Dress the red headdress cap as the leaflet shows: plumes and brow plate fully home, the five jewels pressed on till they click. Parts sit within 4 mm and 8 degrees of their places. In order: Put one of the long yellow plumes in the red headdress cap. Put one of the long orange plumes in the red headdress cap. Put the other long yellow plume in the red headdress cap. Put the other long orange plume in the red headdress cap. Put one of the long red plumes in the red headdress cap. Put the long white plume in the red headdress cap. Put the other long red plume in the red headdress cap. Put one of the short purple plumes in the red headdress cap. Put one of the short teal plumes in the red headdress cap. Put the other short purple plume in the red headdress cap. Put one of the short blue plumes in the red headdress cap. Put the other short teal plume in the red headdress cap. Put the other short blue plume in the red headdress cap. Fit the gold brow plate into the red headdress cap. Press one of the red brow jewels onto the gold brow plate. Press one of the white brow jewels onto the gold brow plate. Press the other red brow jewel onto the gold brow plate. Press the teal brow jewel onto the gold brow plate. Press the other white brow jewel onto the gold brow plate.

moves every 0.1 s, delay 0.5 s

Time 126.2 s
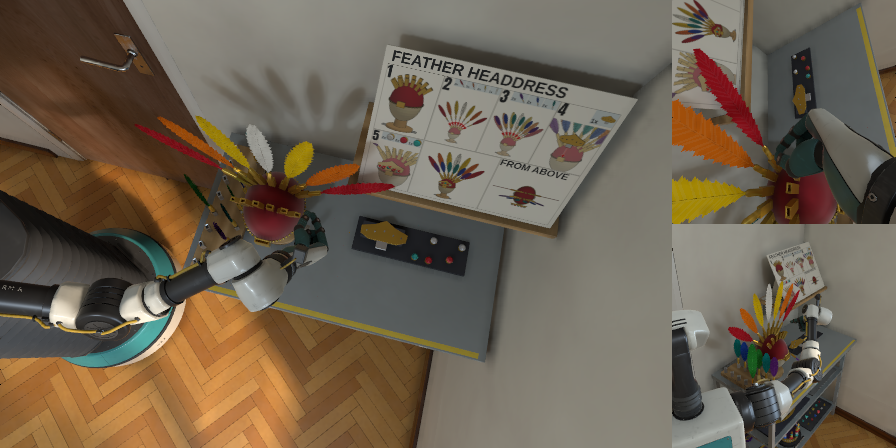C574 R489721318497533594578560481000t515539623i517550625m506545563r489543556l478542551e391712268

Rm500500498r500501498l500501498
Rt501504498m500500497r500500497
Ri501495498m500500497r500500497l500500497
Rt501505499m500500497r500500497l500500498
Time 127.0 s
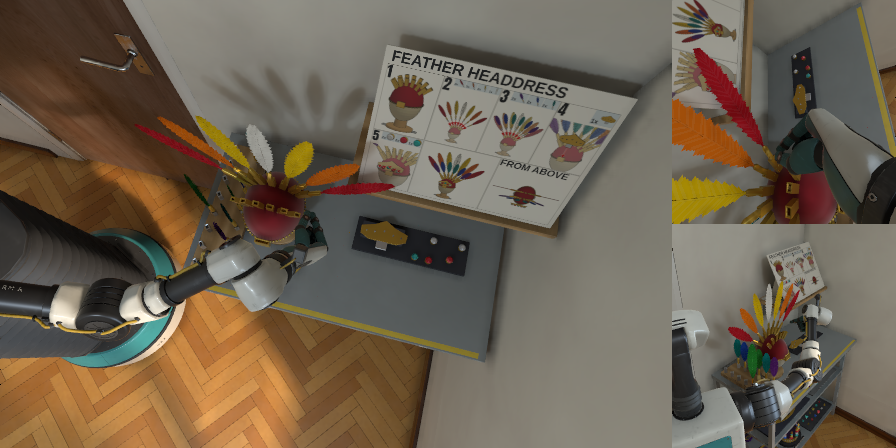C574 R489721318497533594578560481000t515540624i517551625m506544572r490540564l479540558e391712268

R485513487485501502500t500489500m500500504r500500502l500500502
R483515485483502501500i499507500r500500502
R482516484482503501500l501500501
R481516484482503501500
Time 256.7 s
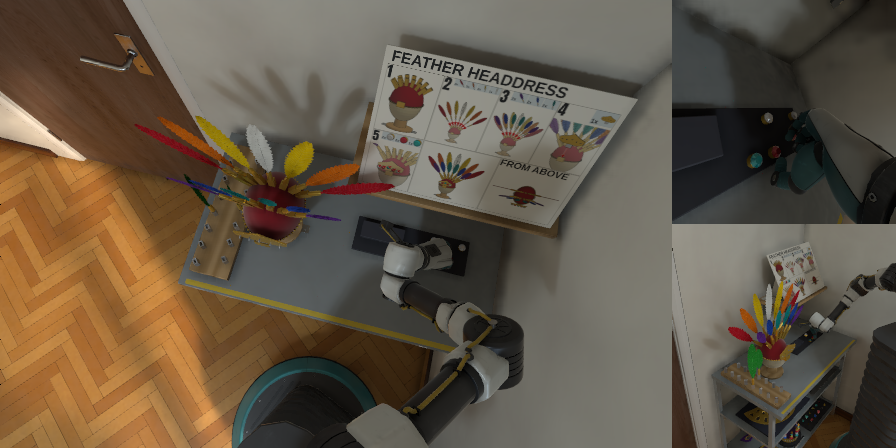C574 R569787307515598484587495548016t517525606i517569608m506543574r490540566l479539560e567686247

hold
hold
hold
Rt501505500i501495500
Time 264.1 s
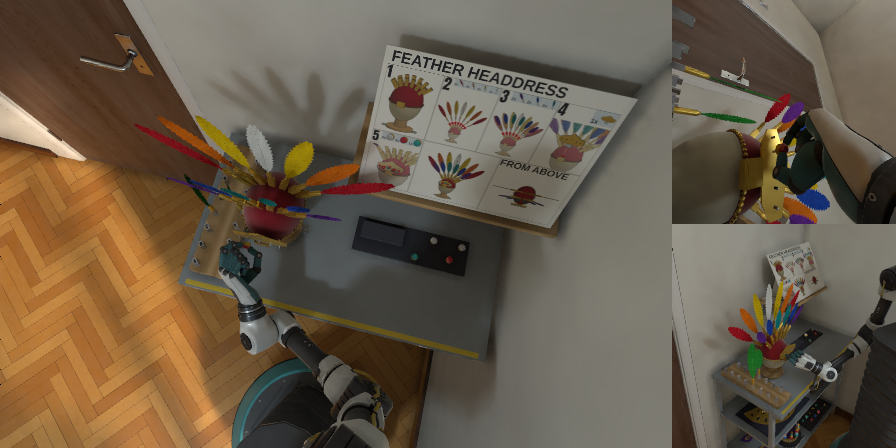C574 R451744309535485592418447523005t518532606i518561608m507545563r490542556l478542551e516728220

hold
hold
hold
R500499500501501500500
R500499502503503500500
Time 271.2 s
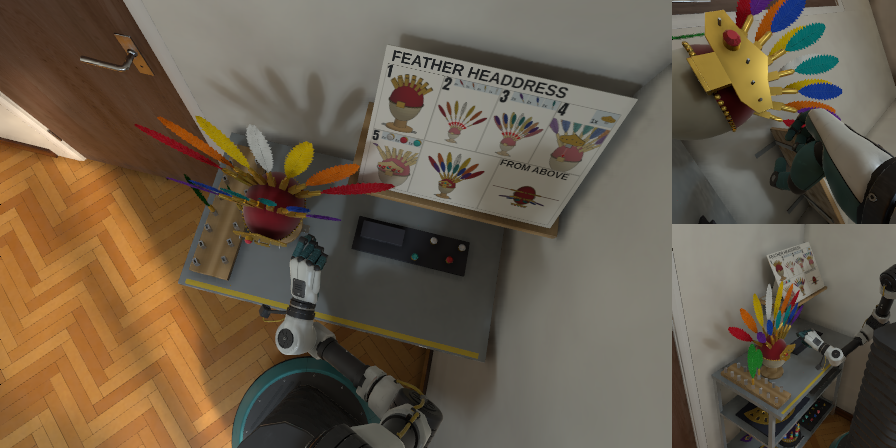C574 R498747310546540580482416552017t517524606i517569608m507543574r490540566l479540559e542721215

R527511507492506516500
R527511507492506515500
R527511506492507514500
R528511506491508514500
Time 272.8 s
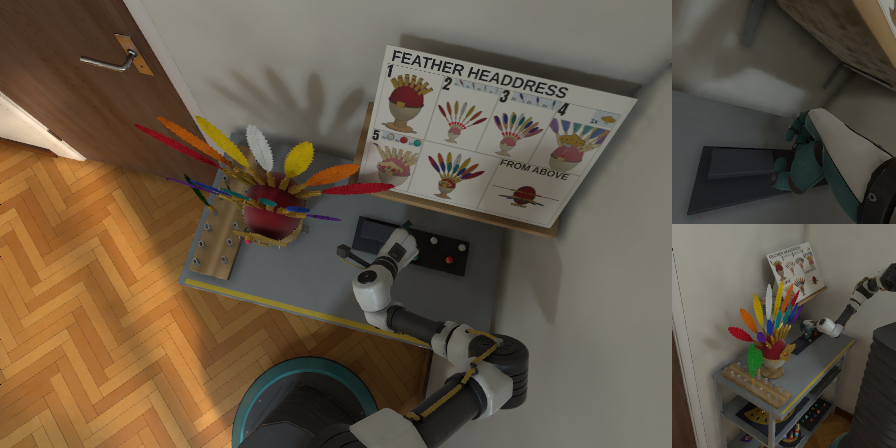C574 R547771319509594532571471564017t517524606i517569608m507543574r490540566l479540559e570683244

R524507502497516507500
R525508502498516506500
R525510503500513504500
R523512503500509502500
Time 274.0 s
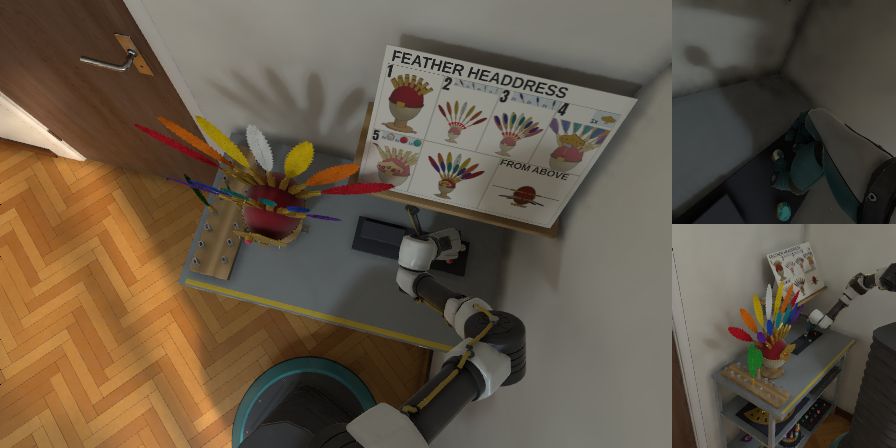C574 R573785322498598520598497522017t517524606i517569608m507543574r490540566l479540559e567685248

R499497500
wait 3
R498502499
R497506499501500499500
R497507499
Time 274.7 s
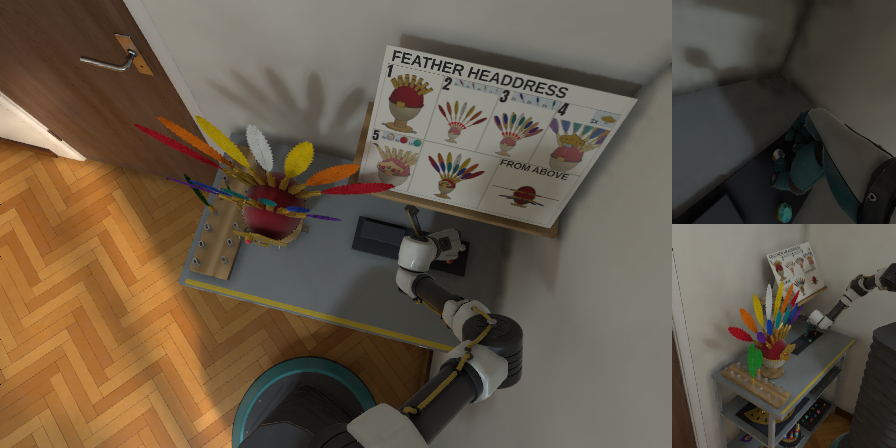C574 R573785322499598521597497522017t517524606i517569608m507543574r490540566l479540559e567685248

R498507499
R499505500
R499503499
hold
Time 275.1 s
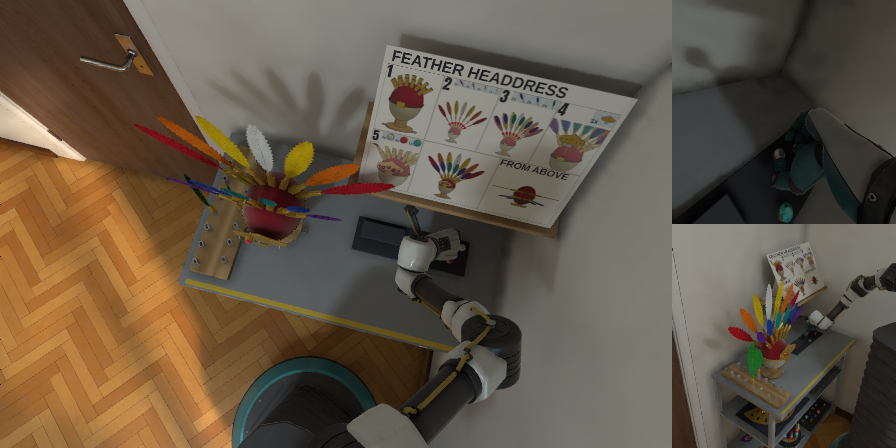C574 R573788322499598521597496522017t517524606i517569608m507543574r490540566l479540559e566688246

hold
R498498500
Rt500505500i501495500
hold
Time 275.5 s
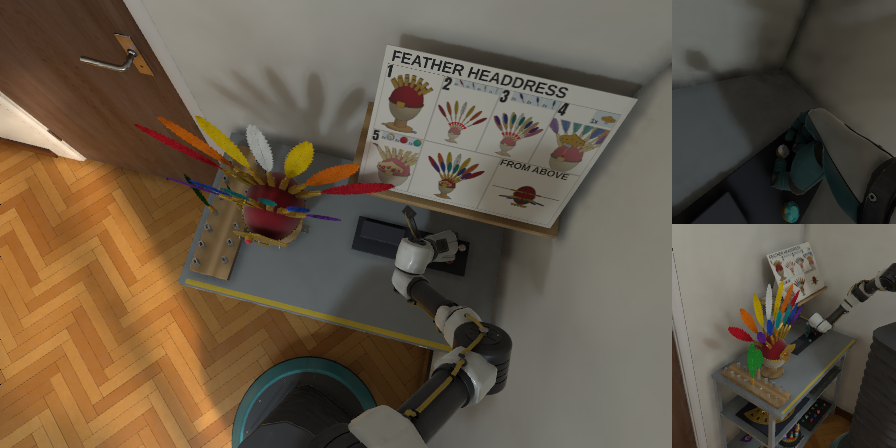C574 R573790322499598521597496522017t517524606i517569608m507543574r490540566l479540559e564692245

Ri500495500
Rt500502500i500495500
Ri500495500
Rt500502500i501495500
Rt500501500i500499500
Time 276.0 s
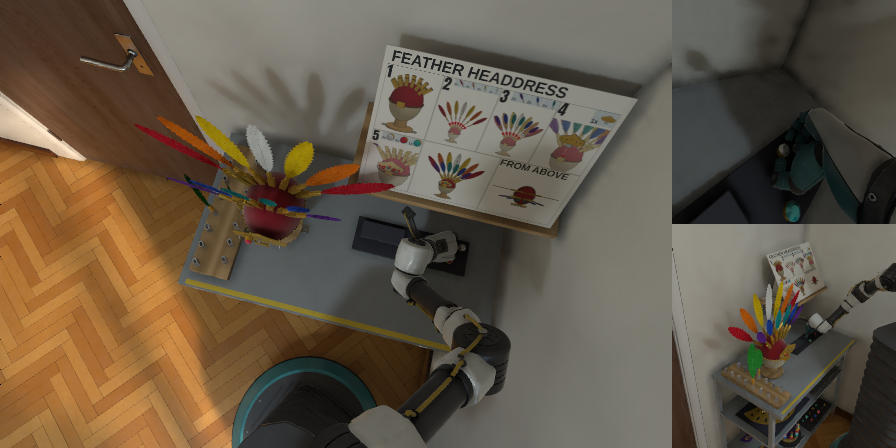C574 R573790322499598521597496522013t517527606i518567608m507543574r490540566l479540559e564693244

Rt500501499i500498499
Rt501503498i501496497m500500497r500500497l500500498
Rt500505498i501494497
R499497499t500504498m500500497r500500497l501500497
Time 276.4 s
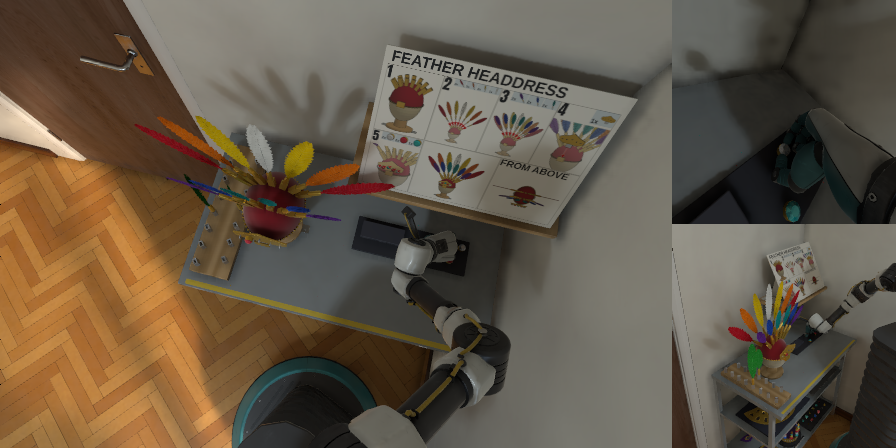C574 R573790322499598521597496522007t517530607i518561608m507543574r490540566l479540559e564693244

R499495499t500505498i501493497m500500497r500500497
R499493500m500500497l501501498
R499490500m500500497r500500497l500501498
R499490500m500500497l500500498
Rm500500497r500501497l500500498
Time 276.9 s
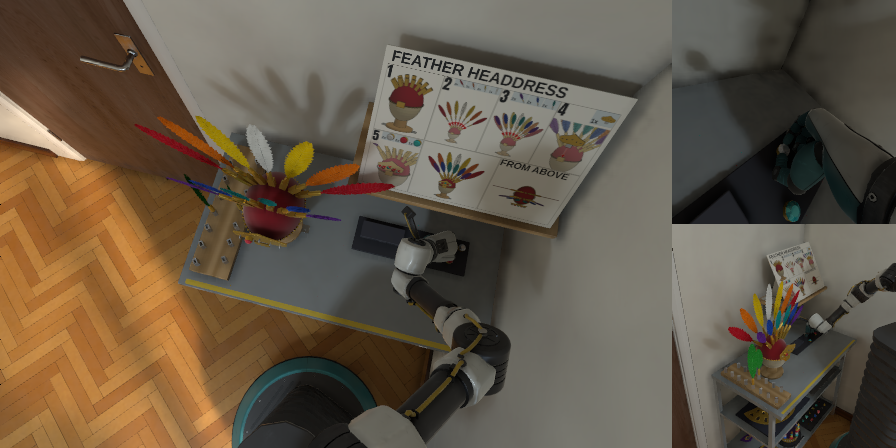C574 R573790322499598521597496522006t518531606i518560608m507544571r490540563l479540557e564692244

hold
Rm500500497r500501498l500501498
hold
R495493499500499501500m500501498r499501498
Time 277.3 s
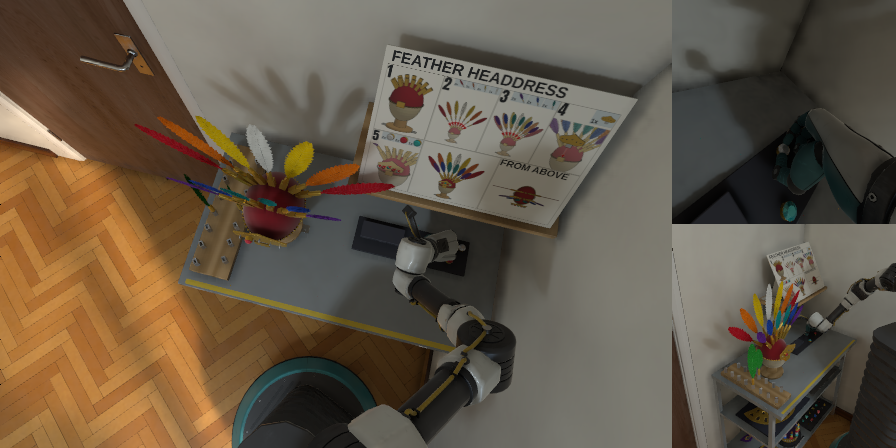C574 R573787322499598522597496522005t518532606i518560608m507544567r490540560l479540554e566689246

R487486497499498502500
R478484494500495502500
R469486492501489500500
R465489491503485498500
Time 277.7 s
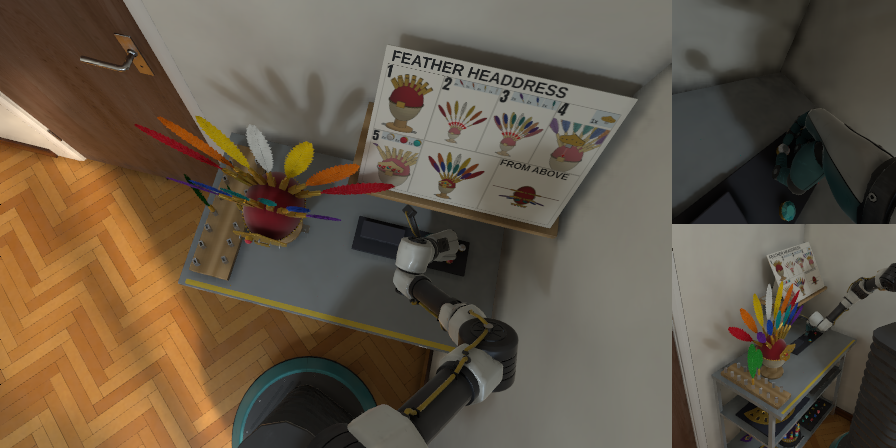C574 R573787322499598521597496522005t518532606i518561608m507544564r490541557l478541552e566688246

R465492493504484497500
R465493493506483496500
R466494493507483496500
R467495493508484496500
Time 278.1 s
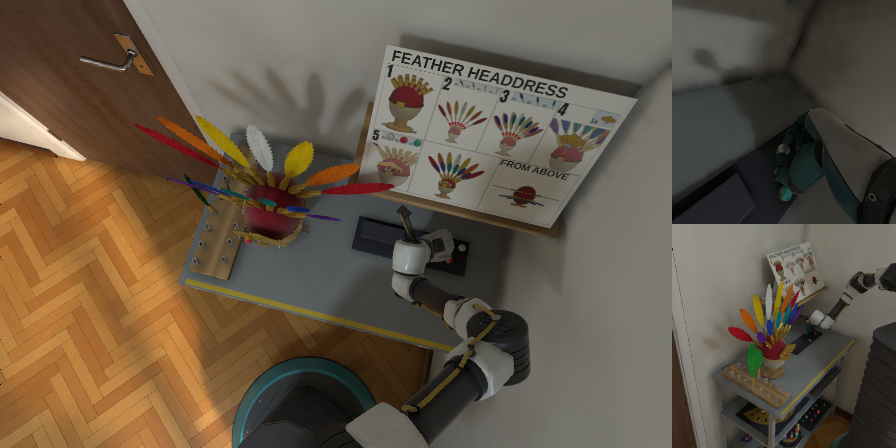C574 R562782319495597522594497533006t518532606i518560608m507545563r490542556l478541551e569680249

R467495493509484495500
R466494493510485494500
R466493493510486493500
R466493493510487492500
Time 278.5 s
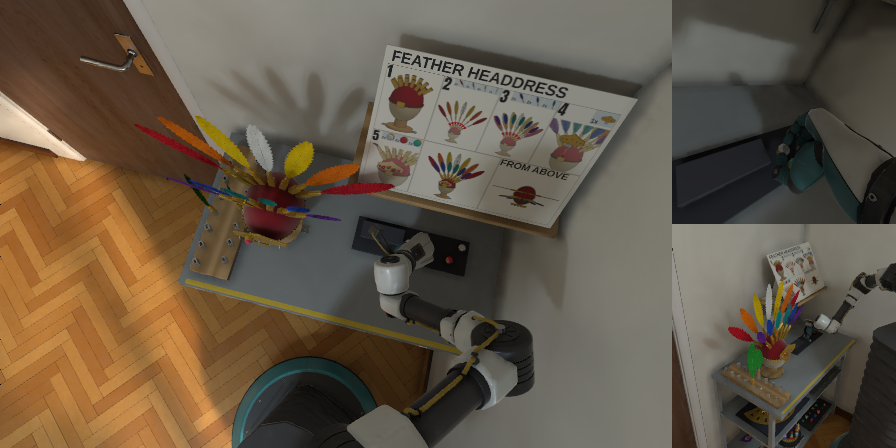C574 R550779317495596528584489553006t518532606i518560608m507545563r490542556l478541551e570684243

R465493492510487491500
R466492492511488491500
R466492492511489490500
R467492492511489489500
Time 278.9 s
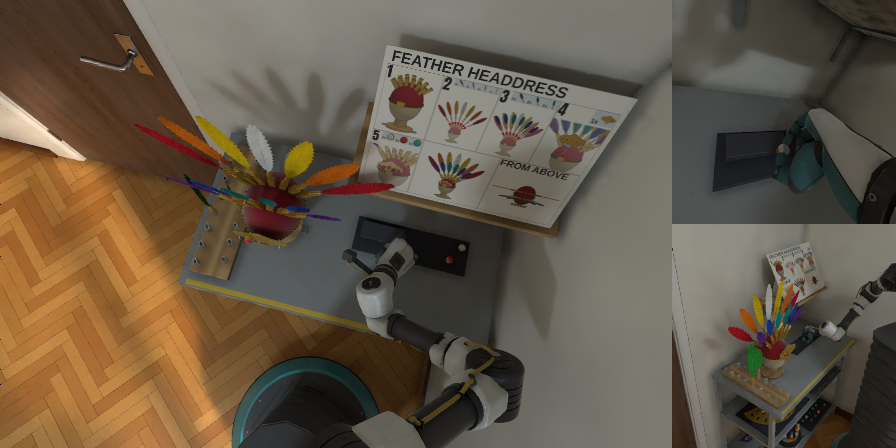C574 R536777314496592540569474567006t518532606i518560608m507545563r490542556l478541551e568696231

R466491492511490489500
R467491492510491488500
R466491492510491487500
R466491492511491487500
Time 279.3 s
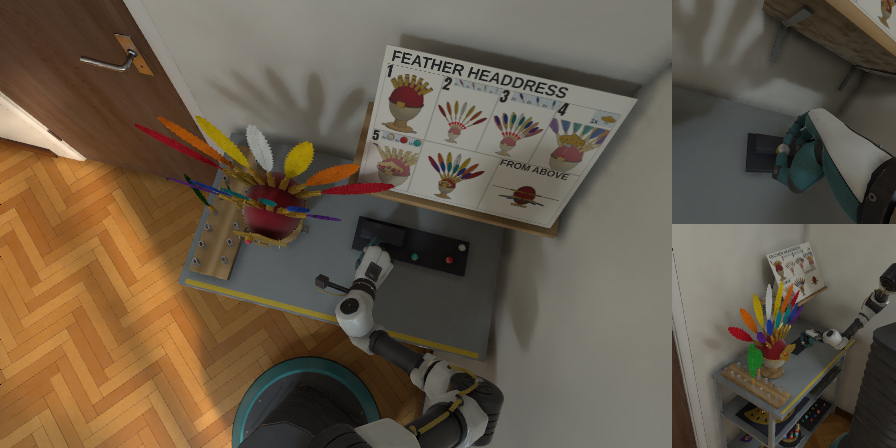C574 R521774311501584553551454572006t518532606i518560608m507545563r490542556l478541551e560707221

R466490492511492488500
R467490492510492487500
R467490493510492487500
R467489493511493487500
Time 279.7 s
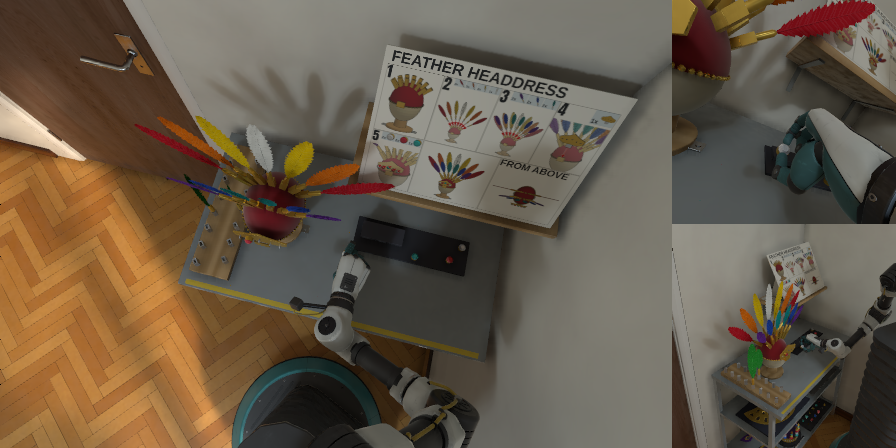C574 R507770308507574567531435569006t518532606i518560608m507545563r490542556l478541551e551715214

R466489493511493487500
R466489494511493487500
R466489495512493488500
R466488496512493488500
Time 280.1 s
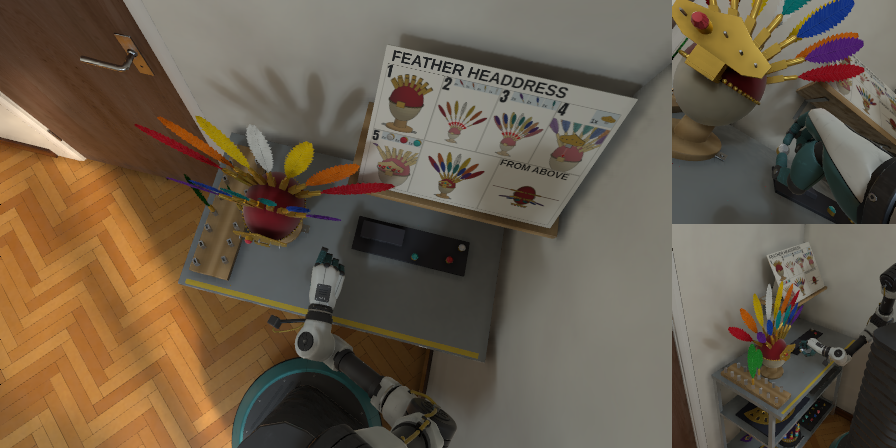C574 R493766305512561579509421560006t518532606i518560608m507545563r490542556l478541551e542721210

R465488497512493487500
R465487499512493488500
R464486500513493488500
R464485502513494489500
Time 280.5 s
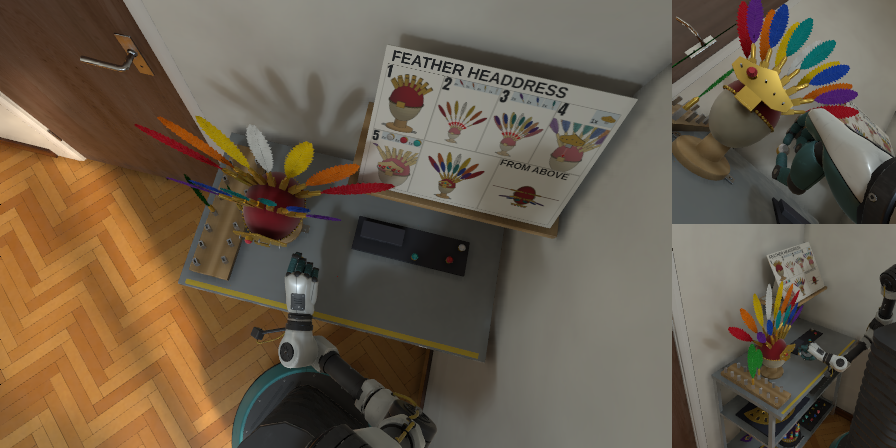C574 R477760303514541590484411543006t518532606i518560608m507545563r490542556l478541551e534724210

R463484504513494490500
R465484507511494492500
R469485511509494494500
R478487515506496497500
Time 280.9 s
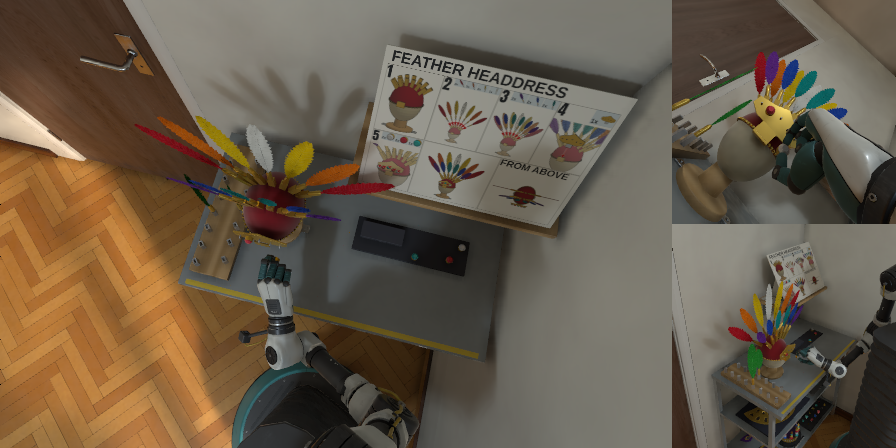C574 R463755302512523597466409526006t518532606i518560608m507545563r490542556l478541551e526727213

R489491516503498500500
R496495513
R499498506
R500498501499499500500t499504498i502492496r500501500l500501499
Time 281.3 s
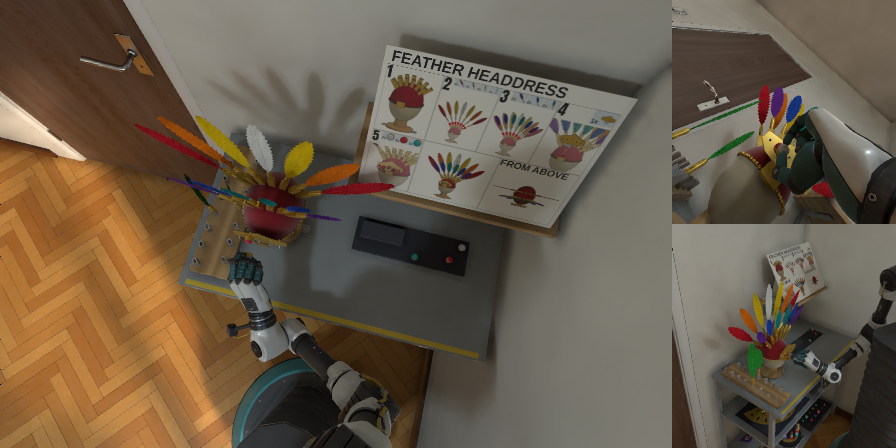C574 R448748305505505600454411507006t518532606i518560608m507545563r490542556l478541551e517728220

hold
R500499499500500500500
R500499500501500500500
R500500501503500500500
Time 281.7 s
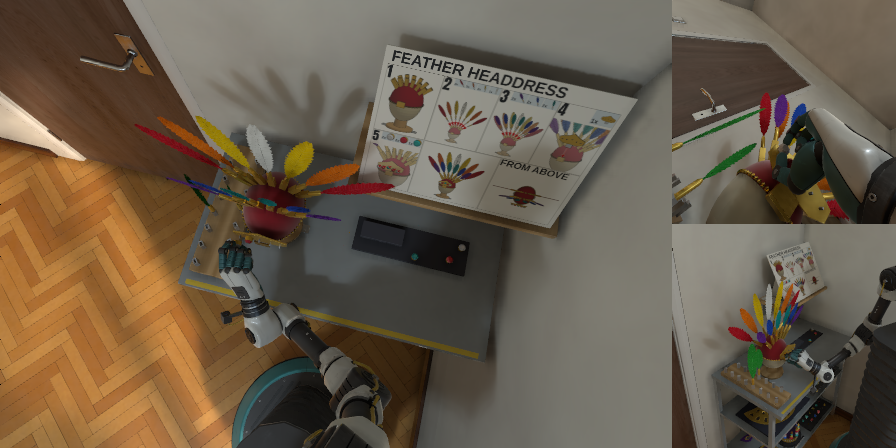C574 R445745311503502600454411504006t518532606i518560608m507545563r490542556l478541551e515728225

R500500502503501500500
R500499503
R500498503
R501499504
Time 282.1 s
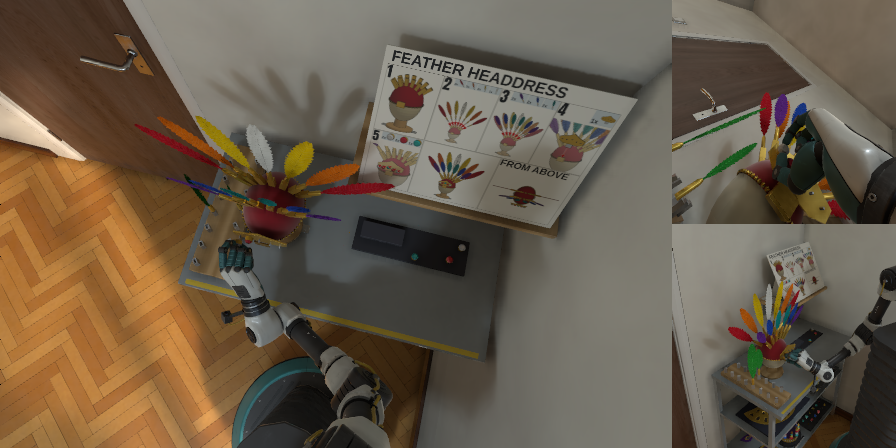C574 R446745311503502600454411503006t518532607i519560608m507545563r490543556l478542551e515728225

R501499504
R500498504
R500498502
R500499501
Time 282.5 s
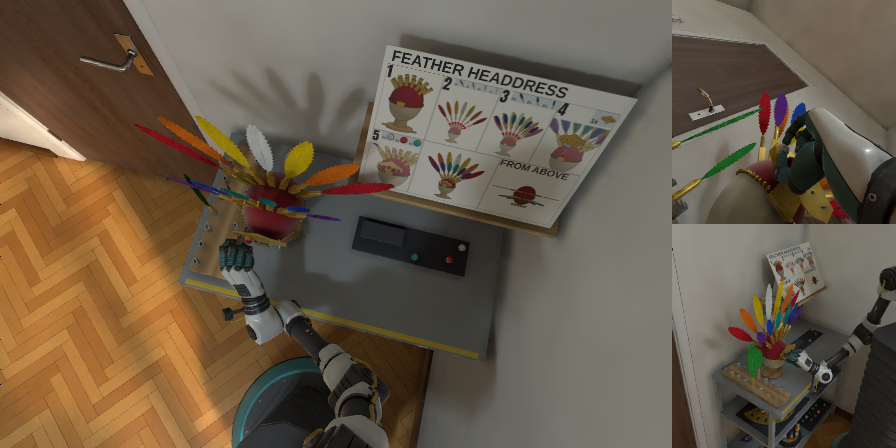C574 R446746312504500600454411501006t518532607i519560608m507545563r490543556l478542551e514727226

hold
hold
Rt500507497i501490495l501499501
Rt500513493i502485491m500500501r500500501
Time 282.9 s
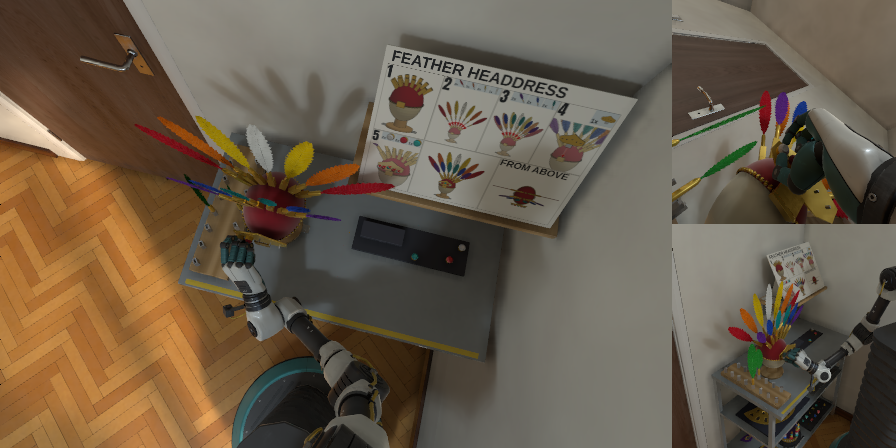C574 R447746314504500600454411502006t518532607i519560608m507545563r490543556l478542551e514727228

Rt501518490i503480487
Ri503480487
R499499501t501519489r500501499
R500499502t502520489i503479487m500500499
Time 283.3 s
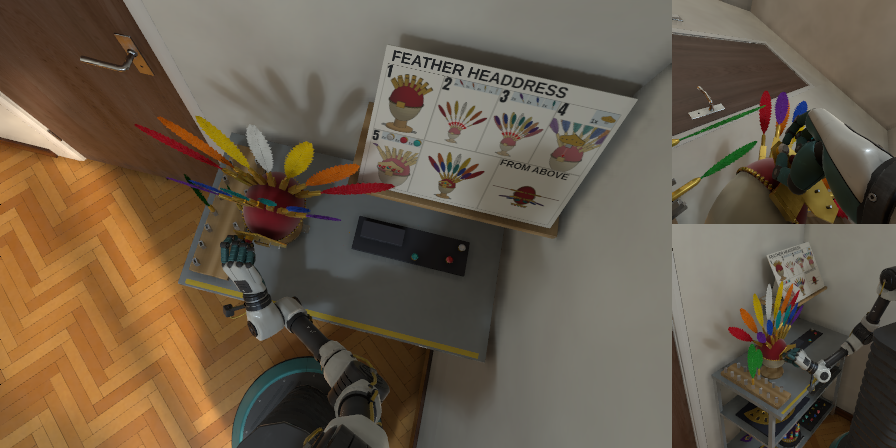C574 R447746314504500600454411502006t518532607i519560608m507545563r490543556l478542551e514727228

R501499504l500501499
R501499505
R501499507
R502499509
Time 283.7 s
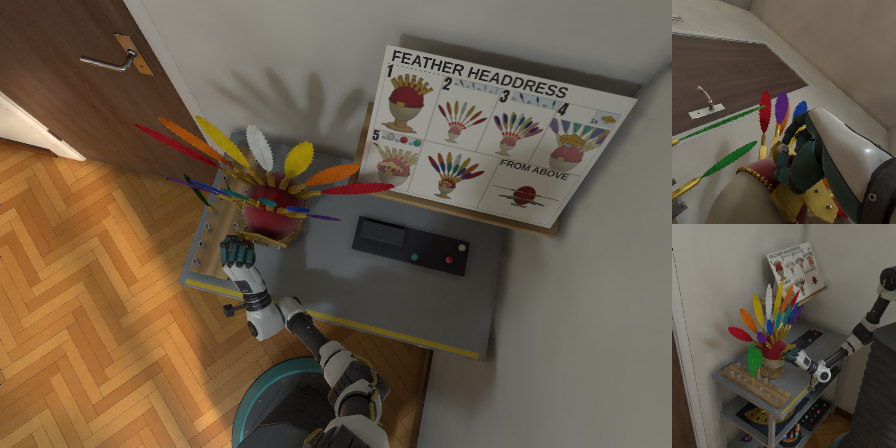C574 R447746314504500600454411502005t518532607i518560608m507545564r490543557l478541551e514727228

R502499510
R502498511
R502498513
R502499515
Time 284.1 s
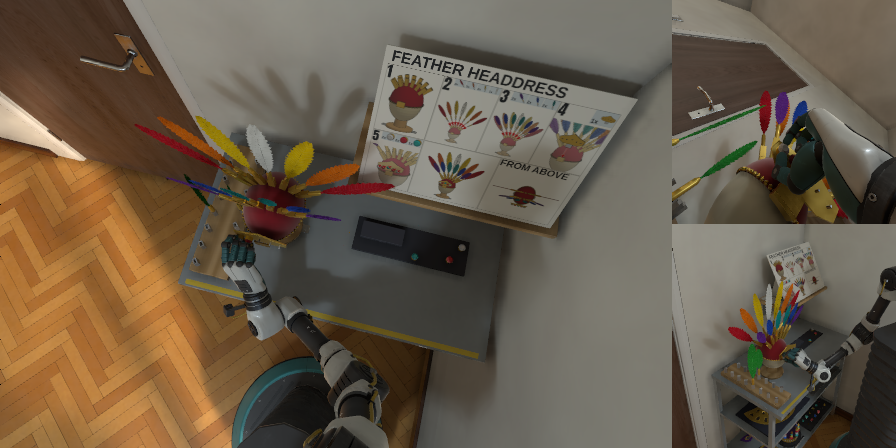C574 R447746314504500600454411501005t519532606i518560608m507545563r490543556l478542551e514727228

R499500502
R499499501
hold
hold
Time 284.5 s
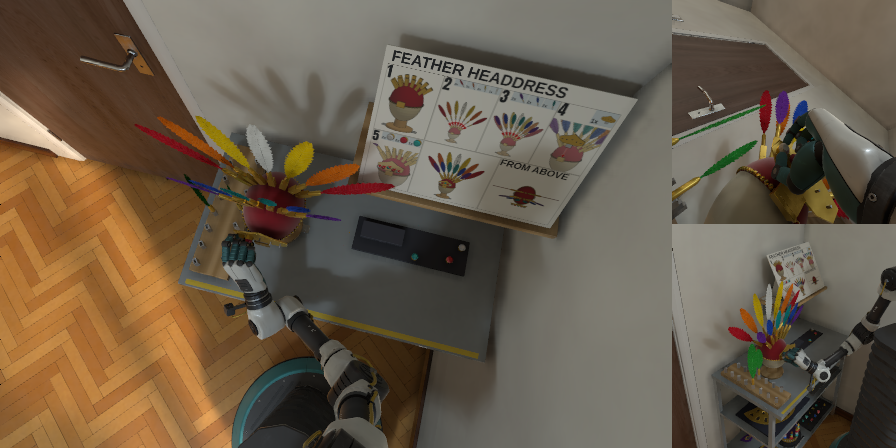C574 R447746315503500600454411501006t519532605i518561608m507545563r490543556l478542551e514727229

hold
hold
R499499500
hold
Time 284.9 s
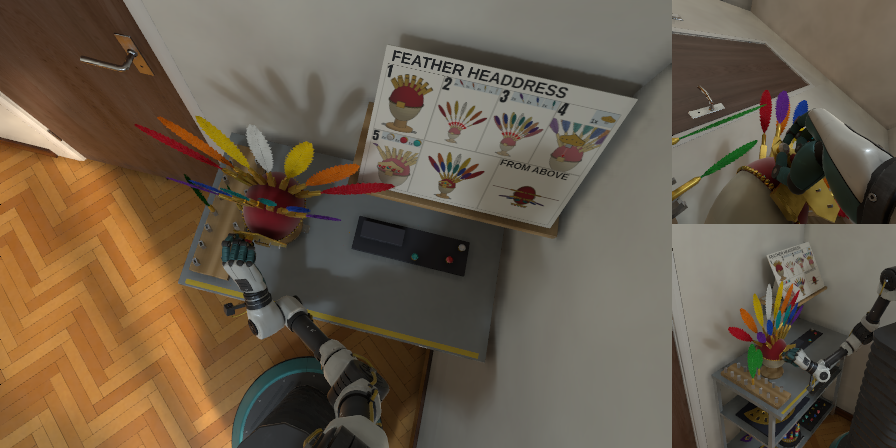C574 R447746315504500600454411502005t519532606i518560609m507545563r490543556l478542551e514727228

hold
hold
R499499499
hold
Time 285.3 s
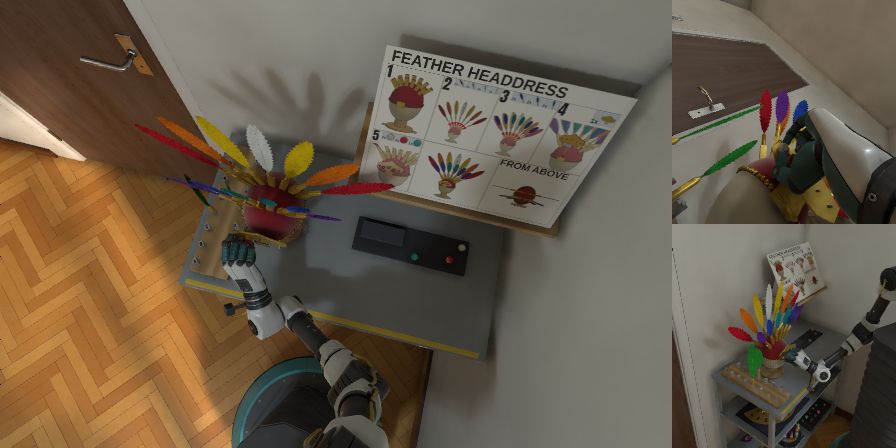C574 R447746315504500600454411502005t519532606i518560609m507545563r490543556l478542551e514727228

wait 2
Rt501517491i504482489
Rt500508497i501492496
Rt500499500i500501500
Rt500497501i500503500
Rt500495501i499505500
Rt500495501
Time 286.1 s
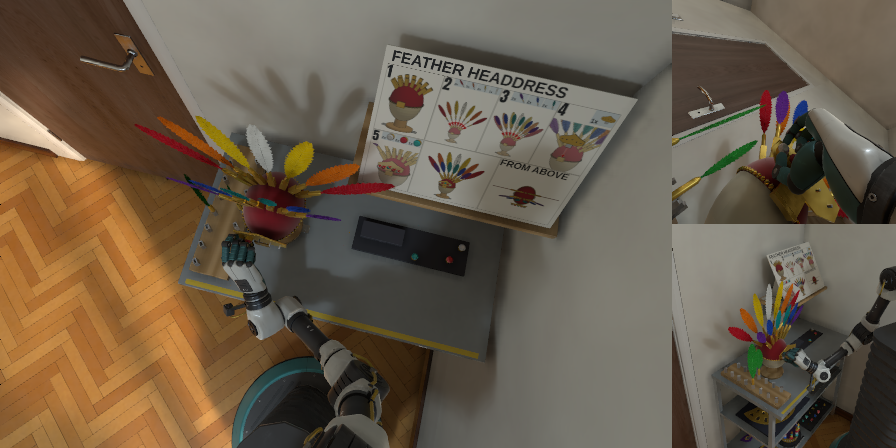C574 R447746314504500600454411502005t519532606i518560609m507545563r490543556l478542551e514727228

Rt500499499i500503500m500500501
Rt499501499i500502499m500499505r500500503l500499501
Rt499499499i500503499m500500506r500498506l501498505
R499499493t499497500i500503499m500500506r500497507l501497505
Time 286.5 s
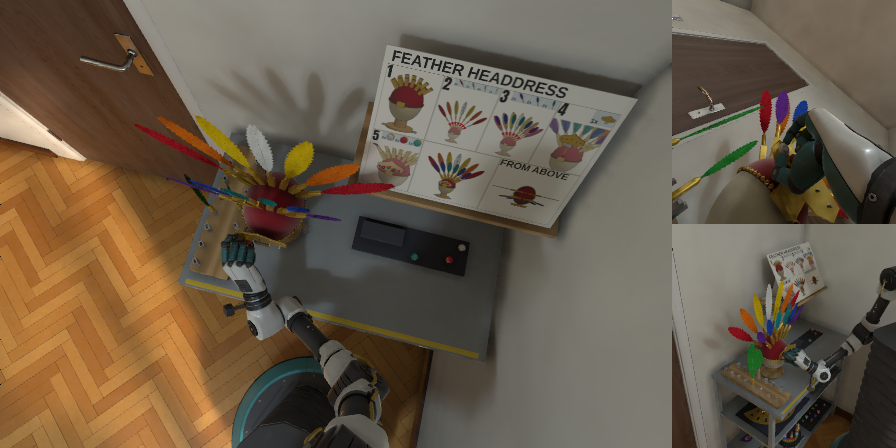C574 R447746314504500600454411502010t519529607i518563609m507545563r490543556l478542551e514727228

R500501485500500499500m500500506r500499504l501498505
R507506480498502500500m500499505r500500502l500500503
R517510480495503501500r500500502l500500503
R526514483491505504500
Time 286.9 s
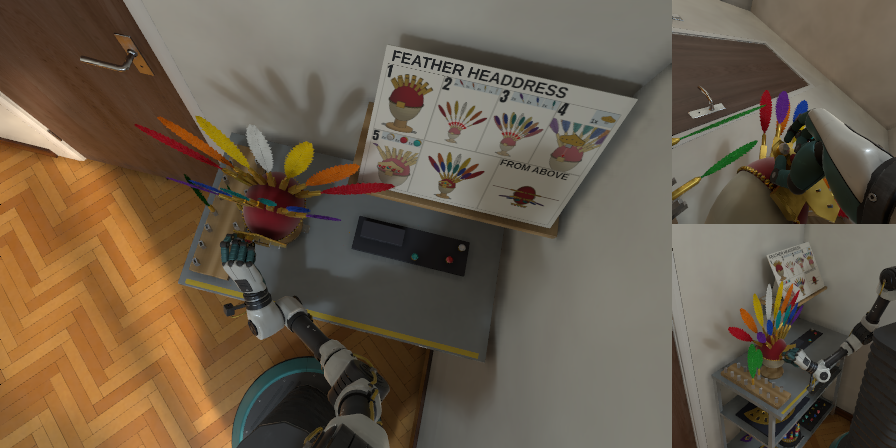C574 R447746315504500600454411502013t518527607i517567608m507544567r490543559l478541552e514727228

R531515487488506507500
R532515490487507510500r500499501
R531514493487507511500l500500501
R530513495487507511500
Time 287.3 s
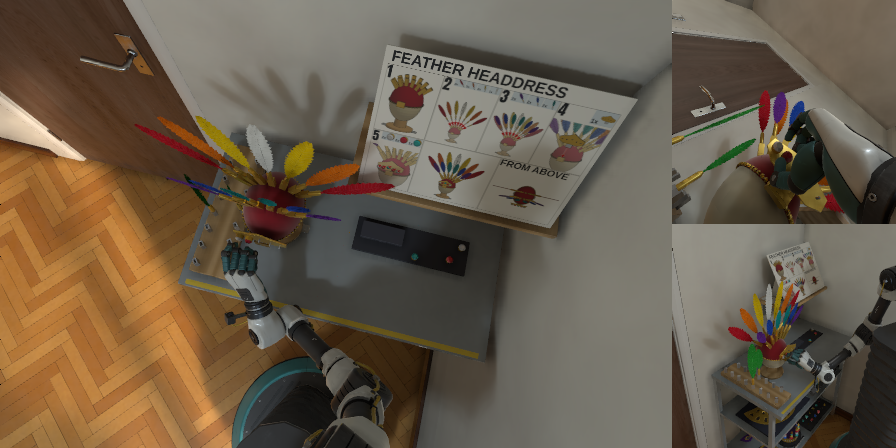C574 R450749307506504600454411506016t518525607i517569608m507543573r490541564l478539558e517728222

R530512497487507511500r500500501
R530511498488508511500
R530510499488508512500
R530510500488508512500
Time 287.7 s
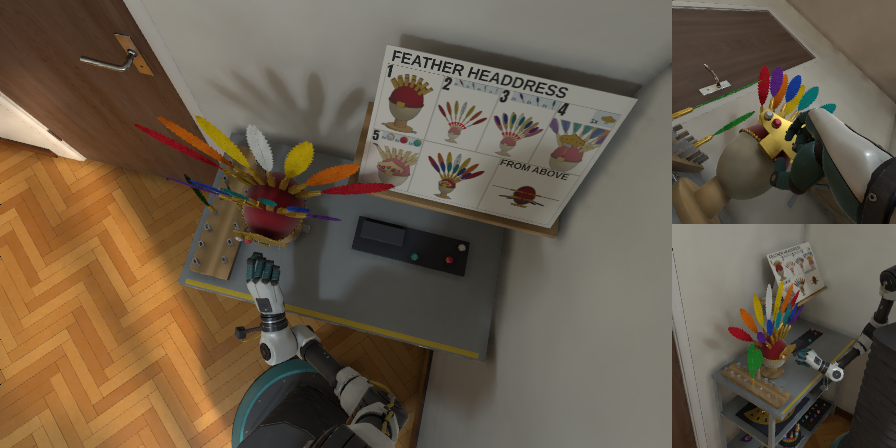C574 R465756303513524596468409527017t517525607i517569608m507543574r490540565l478539559e525727214

R530509502489507512500
R530509503489508513500
R530508503489508513500
R529508503490508513500
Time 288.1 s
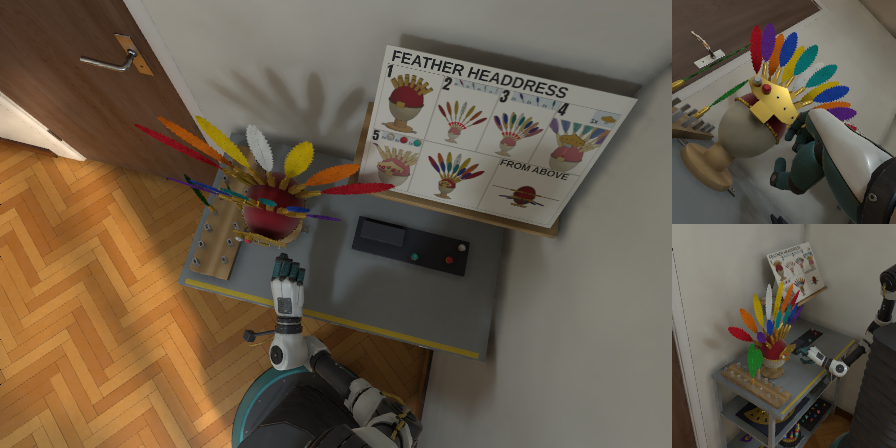C574 R478763302517544588488412547017t517525607i517569608m507543574r490540566l478539560e531725209

R528507503490508512500
R528507503490509512500
R529507504490509512500
R529507504490509512500
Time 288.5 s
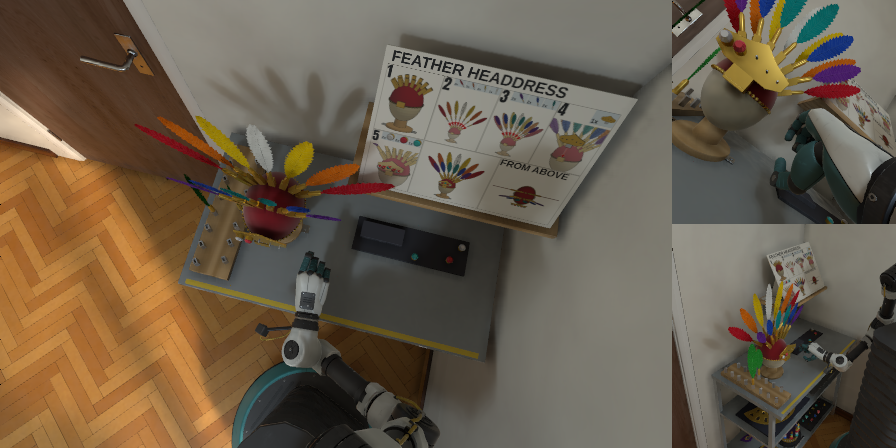C574 R492768303516562577510422561017t517525607i517569608m507543574r490540566l478539560e539722208

R529506504490509512500
R528505504490510512500
R528505504490510511500
R528505504490511510500
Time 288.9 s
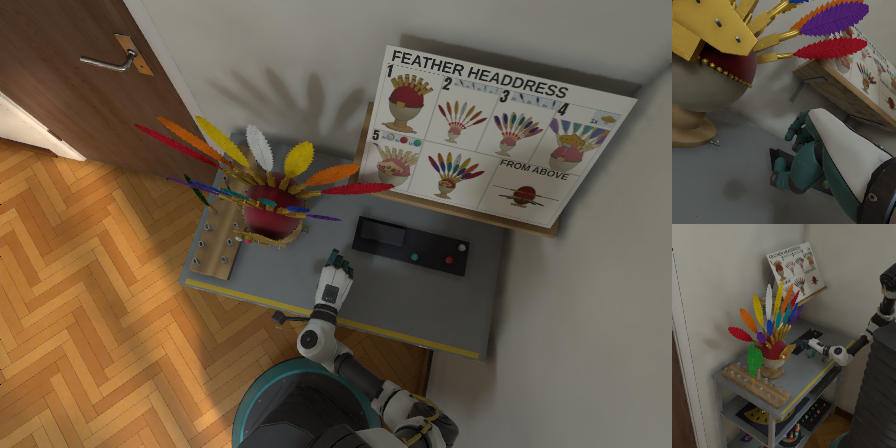C574 R505772304511576565532436570017t517525607i517569608m507543574r490540566l478539560e547718210

R530505504490512510500
R530505504490512509500
R530504503489512508500
R530503503489513507500
